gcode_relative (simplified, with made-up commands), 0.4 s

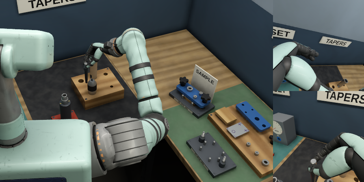R 521 -156 1084, -25 60 -76, 92 38 0, 1, tips 12 29 104, 13 48 105, 5 38 53. L 438 157 1308, 24 -89 -40, -91 -35 23, 81, tips 13 10 103, 18 -89 104, 3 -89 105. Camera -492 -159 1900, 72 -13 -68, -11 -99 8

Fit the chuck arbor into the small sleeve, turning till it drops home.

T1 G91 G1 X-34.0 Y44.2 Z12.8 A0.1 B0.0 C23.6 S0.0
